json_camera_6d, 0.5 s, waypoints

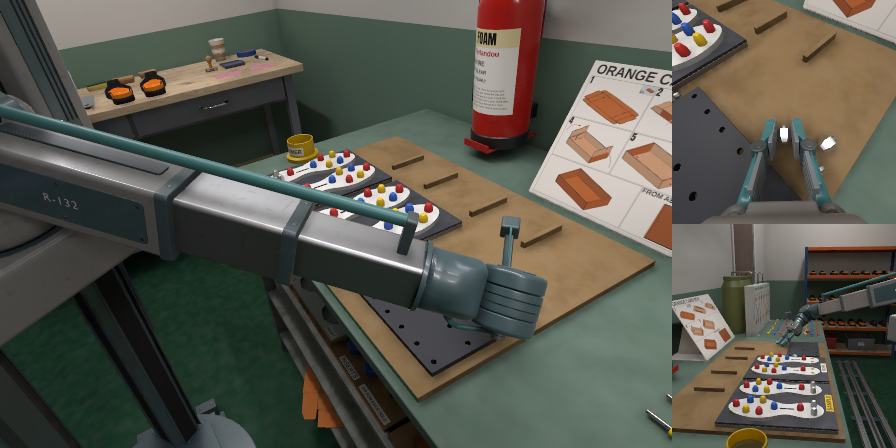R 267 104 693, 32 8 94, 94 7 -33, 18. Base. Camera 525, -12 -83 -54
{"arm": {"position": [0.267, 0.104, 0.693], "rotation": [0.090, -0.995, 0.052, 0.943, 0.068, -0.326], "gripper": 0.018}, "base": [0.000, 0.000, 0.000]}

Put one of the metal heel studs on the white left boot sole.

{"arm": {"position": [0.267, 0.099, 0.689], "rotation": [0.090, -0.995, 0.052, 0.943, 0.068, -0.327], "gripper": 0.001}, "base": [0.000, 0.000, 0.000]}
